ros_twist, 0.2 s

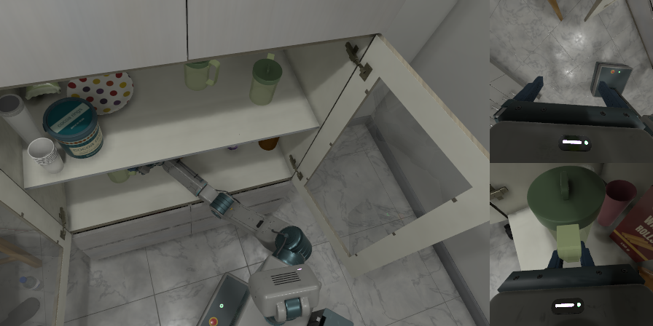R 883 -335 743, 68 28 -68, 38 -93 0, 27. L 440 620 1152, 0 0 -100, 0 -100 0, 110. Camera 223 190 2278, 11 -47 -88, -88 -45 13

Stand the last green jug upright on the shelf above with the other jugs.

right_twist: {linear: {x: -0.171, y: 0.036, z: 0.076}, angular: {x: -0.01, y: 0.01, z: -0.03}}
right_gripper: {position: 0.000}
left_twist: {linear: {x: 0.000, y: 0.000, z: 0.000}, angular: {x: 0.00, y: 0.00, z: 0.00}}
left_gripper: {position: 0.110}
